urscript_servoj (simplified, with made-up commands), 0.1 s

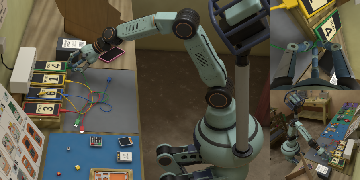R joints 20 14 94 51 22 1, 661 -155 51, 71 0 -70, 35 -87 35, 13, tips 0 -15 146, 12 7 145, -12 7 146. Torso joints 20. Base. Camera 556 1529 1227, -9 -79 -61, -99 5 9
servoj([0.3413, 0.2433, 1.6401, 0.8924, 0.3850, 0.0136])
rq_move(233)
set_thumb([0.000, -0.015, 0.146])
set_index([0.012, 0.007, 0.145])
set_middle([-0.012, 0.007, 0.146])
set_torso([0.020])
set_base([0.000, 0.000, 0.0000])

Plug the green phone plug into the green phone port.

servoj([0.3417, 0.2390, 1.6461, 0.8980, 0.3826, 0.0083])
rq_move(211)
set_thumb([0.000, -0.020, 0.147])
set_index([0.016, 0.010, 0.146])
set_middle([-0.018, 0.010, 0.147])
set_base([0.000, 0.000, -0.0002])
